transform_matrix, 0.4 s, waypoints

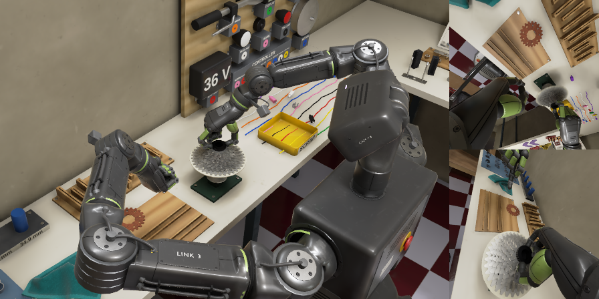R 494 -138 136, -1 0 -100, 56 83 0, 21, tips 16 22 106, 17 71 107, 6 45 63, -10 42 56, -22 42 51. L 467 66 224, -3 -98 -20, 11 -21 97, 0, tips 32 -78 94, 29 -110 121, 5 -40 64, -10 -37 59, -22 -38 55. Base. Camera -211 768 1067, 47 -62 -63, -77 -64 5
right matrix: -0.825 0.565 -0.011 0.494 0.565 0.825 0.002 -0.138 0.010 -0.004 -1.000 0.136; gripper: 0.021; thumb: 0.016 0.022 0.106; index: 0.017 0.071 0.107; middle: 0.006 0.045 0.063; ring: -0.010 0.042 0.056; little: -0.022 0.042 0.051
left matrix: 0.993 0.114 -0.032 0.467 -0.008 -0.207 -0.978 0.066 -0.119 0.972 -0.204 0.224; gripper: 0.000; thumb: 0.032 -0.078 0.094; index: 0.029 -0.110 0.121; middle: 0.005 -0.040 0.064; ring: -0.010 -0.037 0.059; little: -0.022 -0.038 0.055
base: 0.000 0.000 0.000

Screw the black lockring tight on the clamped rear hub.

right matrix: -0.419 0.908 -0.011 0.493 0.908 0.419 0.009 -0.138 0.012 -0.006 -1.000 0.137; gripper: 0.006; thumb: 0.017 0.032 0.103; index: 0.019 0.060 0.103; middle: 0.006 0.044 0.064; little: -0.021 0.041 0.051
left matrix: 0.993 0.114 -0.032 0.467 -0.008 -0.207 -0.978 0.066 -0.118 0.972 -0.205 0.224; index: 0.029 -0.109 0.122; ring: -0.010 -0.038 0.059; little: -0.022 -0.037 0.055
